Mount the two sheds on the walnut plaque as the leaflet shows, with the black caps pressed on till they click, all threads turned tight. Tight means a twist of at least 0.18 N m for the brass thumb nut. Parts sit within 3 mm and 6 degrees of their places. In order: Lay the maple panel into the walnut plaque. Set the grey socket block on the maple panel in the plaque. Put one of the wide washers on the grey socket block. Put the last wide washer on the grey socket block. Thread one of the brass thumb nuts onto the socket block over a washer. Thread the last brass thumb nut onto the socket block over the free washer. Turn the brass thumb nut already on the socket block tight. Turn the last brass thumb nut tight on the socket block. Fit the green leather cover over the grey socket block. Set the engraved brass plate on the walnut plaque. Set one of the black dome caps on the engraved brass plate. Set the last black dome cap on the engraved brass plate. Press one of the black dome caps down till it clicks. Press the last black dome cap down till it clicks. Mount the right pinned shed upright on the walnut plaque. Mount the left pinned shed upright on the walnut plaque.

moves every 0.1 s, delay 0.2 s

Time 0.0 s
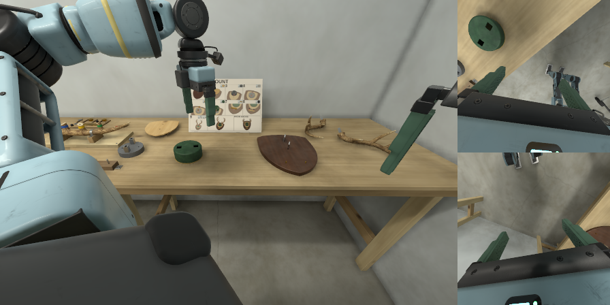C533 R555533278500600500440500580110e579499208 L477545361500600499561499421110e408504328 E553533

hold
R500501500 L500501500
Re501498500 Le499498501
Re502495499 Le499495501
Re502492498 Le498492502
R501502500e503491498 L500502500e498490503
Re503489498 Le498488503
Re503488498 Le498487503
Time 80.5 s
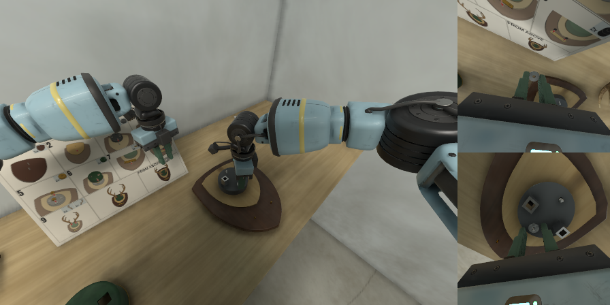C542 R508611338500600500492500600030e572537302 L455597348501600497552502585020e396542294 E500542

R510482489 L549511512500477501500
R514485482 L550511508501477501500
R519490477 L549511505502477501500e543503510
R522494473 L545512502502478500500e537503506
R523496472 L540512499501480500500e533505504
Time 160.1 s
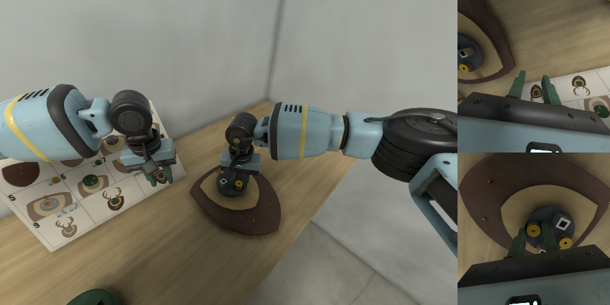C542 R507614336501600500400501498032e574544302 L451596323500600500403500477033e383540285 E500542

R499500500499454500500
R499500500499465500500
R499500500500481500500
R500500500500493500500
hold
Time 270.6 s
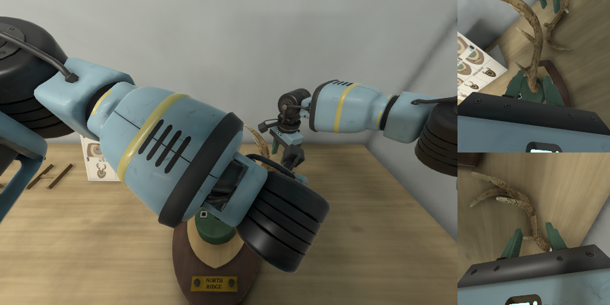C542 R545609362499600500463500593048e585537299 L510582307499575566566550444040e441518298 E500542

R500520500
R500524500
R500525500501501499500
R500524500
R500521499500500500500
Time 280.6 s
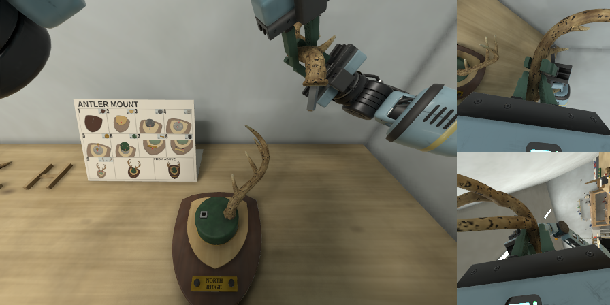C542 R528518344411454504454588487034e620546278 L533522337544584532586450513022e442502290 E500542

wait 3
R501501500
R505503499
R511505499
R519509499
R527513499e510501489
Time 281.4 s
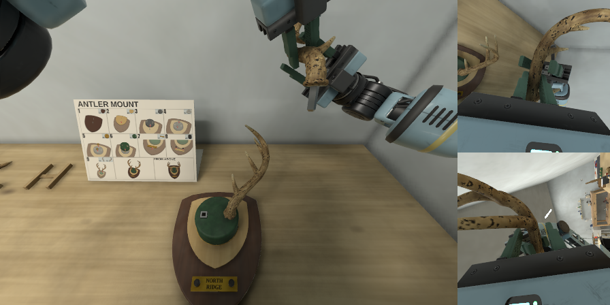C542 R530518344411454504454588487048e621547277 L533522337544584532586450513022e442502290 E500542

R534518499e512502486
R540519498e513504484 L499500499
R540520498 L495502498501499500500
R536518498 L488505498502497500500
R527513499 L479511496503494500500
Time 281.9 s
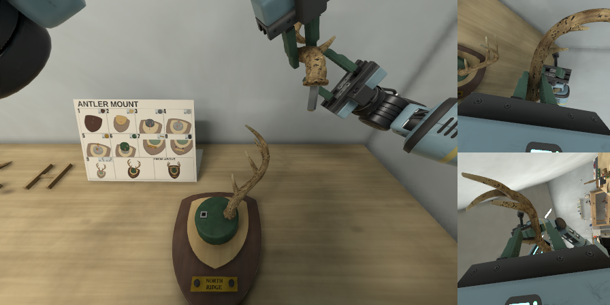C542 R549528343411454504454588487048e627548270 L532522337544584532586450513022e441502290 E500542

R516508499 L468517494505491500500
R507504499 L460523493506489501500e455495494
R502501500 L456527491506487501500
L456530490506486501500
R500501500 L457533490506486502500
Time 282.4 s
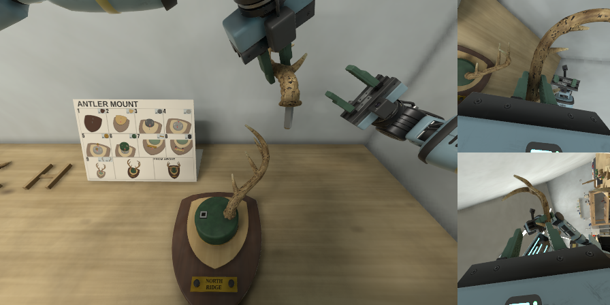C542 R557532342411455504454588487048e629550267 L517531334538581545583449522022e421501288 E500542

L458535489507486503500e471498489
L458536489507486503500e475499490
L459536489506485503500e481501493
L460537489506485504500e487502496
L462540488506486504500e492504499
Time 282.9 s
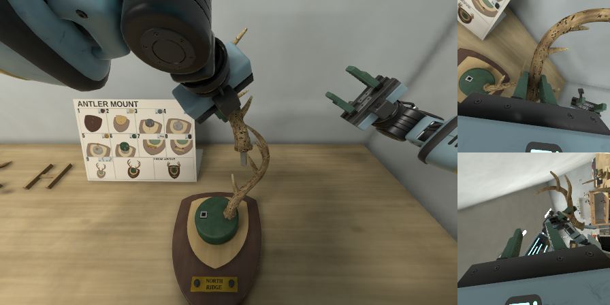C542 R557532343411455504454588487048e629550267 L492551328518574564577448538022e406501283 E500542

L464541488506486504500e497506503
L467540489505486504500
L471540490504487504500
L476536491503490504500e505524516
L483530493503492503500e505524516
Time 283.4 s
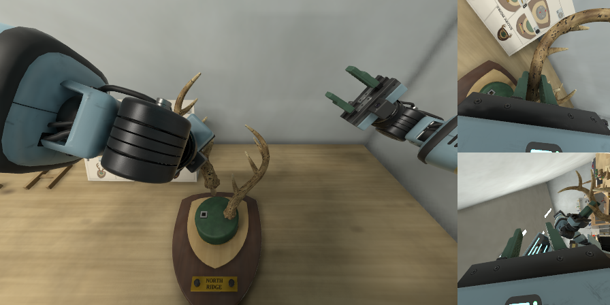C542 R557532343411455504454588487048e629550267 L473573323495568573569449552022e405506286 E500542

L490521496502495502500e505520512
L496512498e500516508
L499506499
hold
hold
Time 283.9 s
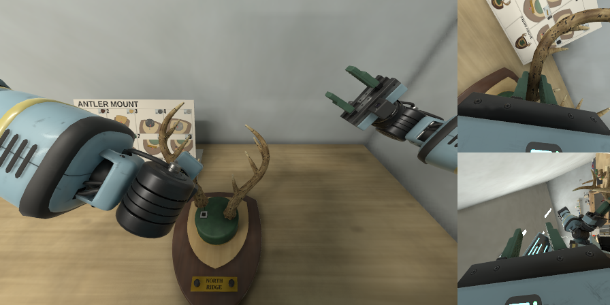C542 R557532343411454504454588487048e629550267 L468583321487565575566450556022e405516292 E500542

hold
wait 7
L500501500
L500504500
L500506500
L500507500
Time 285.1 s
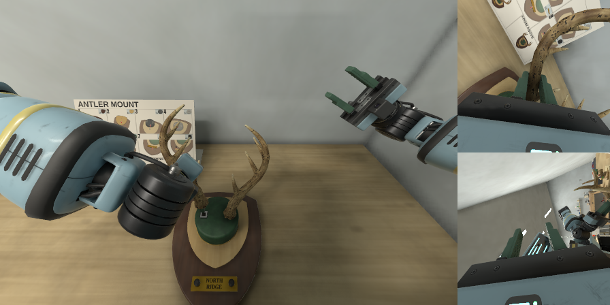C542 R557532343411455504454588487048e629550267 L468585321487565575566450556022e406517292 E500542

L500506501500499501500e500511505
L501505501e499513506
L500506500500500500500e498512504
L500506500e498509502
L500507499
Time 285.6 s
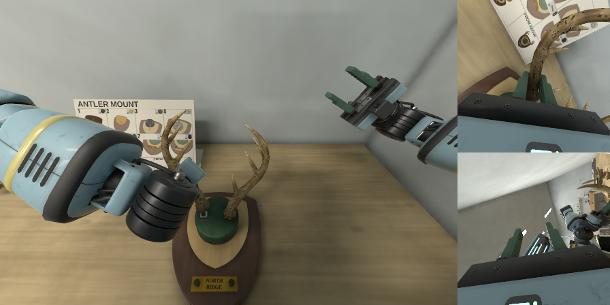C542 R557532342411454504454588487048e629550267 L468587321486566574566450556022e406521294 E500542

L500507500
L500512499
L500512500
L500512500e499515504
L500511500e498519504
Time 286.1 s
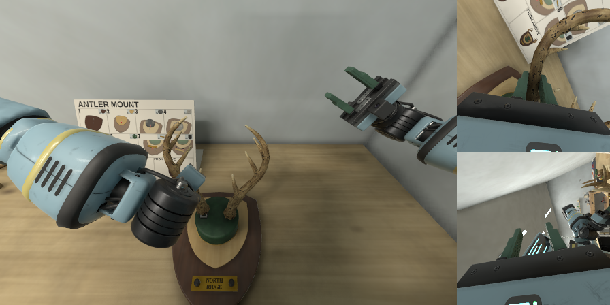C542 R557532343411454504454588487048e629550267 L468594321487566574566450556022e406526296 E500542

L500509500e499516503
L500506500
L500505499
hold
hold
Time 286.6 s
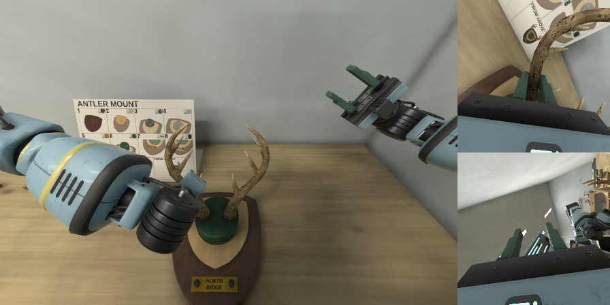C542 R557532342411455504454588487048e629550267 L468598321487566574566450556022e406533297 E500542

hold
L500500500500500500518
hold
hold
hold
L500499500
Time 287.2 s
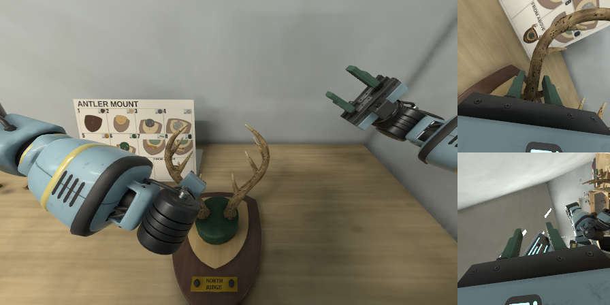C542 R557532343411455504454588487048e629550267 L468598321487566574566450556040e406533297 E500542

L501499499
L501497496
L501494492
L502488488
L503482484
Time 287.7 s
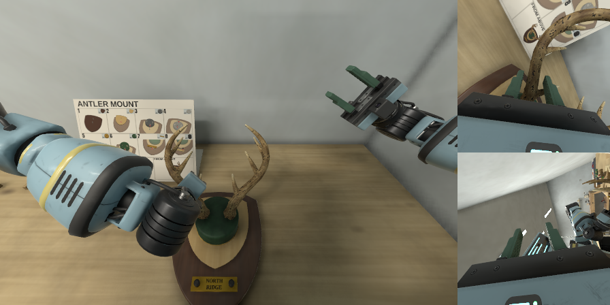C542 R557532343411454504454588487048e629550267 L468596319487566574566450556040e406532297 E500542

L504475483e506484498
L503470485e503480496
L502466489e502477493
L501466493
L501470497
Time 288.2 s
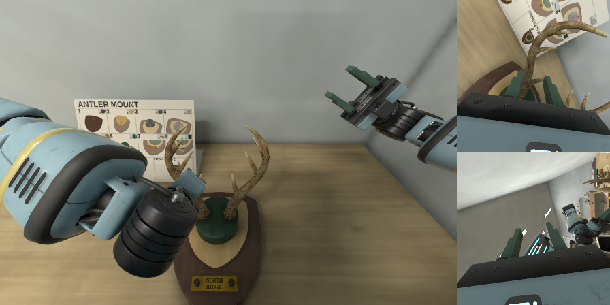C542 R557533343411455504454588487048e629550268 L470583311487566574566450556040e407524296 E500542

L500480499
L499488500
hold
L500499500
hold
